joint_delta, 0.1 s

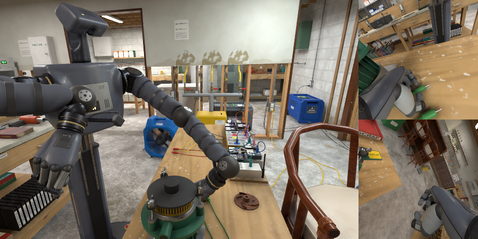R joints 106 53 -107 135 69 -114 111, 396 -291 252, -22 -26 -94, 75 -66 0, 7, tips 18 31 107, 18 64 108, 7 43 74, -10 40 66, -21 39 60. L joints 61 8 -77 35 98 -96 -103, 507 99 -4, -20 19 -96, 68 74 0, 9, tips 18 -29 106, 18 -64 108, 7 -43 74, -10 -41 66, -22 -39 60. Torso joints 737. Base. Camera 849 -432 532, -57 77 -30, 81 59 -3

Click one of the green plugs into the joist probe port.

R500500500499500500499500t500499500i500500500m500500500r500500500l501500499 L500498499496499500498494t500496500i501505500m500500500r500500500l500500500 B500500500
